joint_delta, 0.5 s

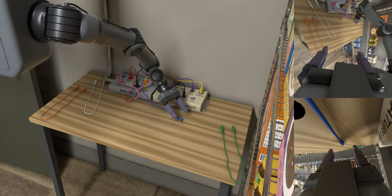R joints 66 18 -135 32 -83 -4 55, 438 -519 39, -36 -70 -62, 89 -46 0, 63. L joints 37 64 -23 136 -74 18 138, 350 145 372, 3 -73 -68, -32 -65 69, 94. Torso joints 568. Base. Camera -647 -811 844, 77 33 -54, 39 -92 0

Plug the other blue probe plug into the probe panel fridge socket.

R428426416331531606447460 L501500500500500500500500 B500500500
